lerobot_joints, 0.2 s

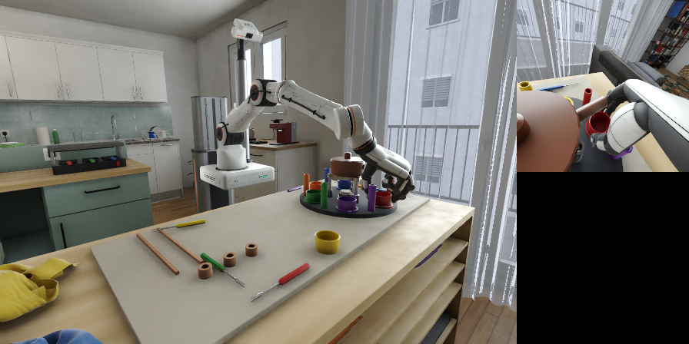R joints 2 56 56 25 73 -82, 789 150 64, -24 23 -94, 69 72 0, 49, tips 21 30 177, 34 100 178, 9 100 178, -14 61 80, -32 59 73. Torso joints 511. Base. Camera 1232 -634 315, -81 55 -20, 57 82 -3
{"j1.pos": 1.7, "j2.pos": 55.8, "j3.pos": 55.6, "j4.pos": 24.9, "j5.pos": 73.1, "j6.pos": -81.6, "grip.pos": 36, "thumb_x.pos": 21.3, "thumb_y.pos": 30.2, "thumb_z.pos": 176.6, "index_x.pos": 33.9, "index_y.pos": 100.4, "index_z.pos": 177.8, "middle_x.pos": 9.0, "middle_y.pos": 99.8, "middle_z.pos": 178.0, "ring_x.pos": -14.1, "ring_y.pos": 61.1, "ring_z.pos": 79.8, "little_x.pos": -31.6, "little_y.pos": 59.4, "little_z.pos": 72.6, "t1.pos": 511.1, "forward.pos": 0.0, "left.pos": 0.0, "turn_left.pos": 0.0}

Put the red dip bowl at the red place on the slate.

{"j1.pos": 1.7, "j2.pos": 56.2, "j3.pos": 55.7, "j4.pos": 25.3, "j5.pos": 72.6, "j6.pos": -81.9, "grip.pos": 25, "thumb_x.pos": 21.6, "thumb_y.pos": 38.0, "thumb_z.pos": 175.5, "index_x.pos": 32.9, "index_y.pos": 96.4, "index_z.pos": 176.8, "middle_x.pos": 9.0, "middle_y.pos": 97.8, "middle_z.pos": 177.0, "ring_x.pos": -14.4, "ring_y.pos": 60.5, "ring_z.pos": 79.8, "little_x.pos": -30.3, "little_y.pos": 59.0, "little_z.pos": 73.2, "t1.pos": 511.2, "forward.pos": 0.0, "left.pos": -0.1, "turn_left.pos": 0.0}
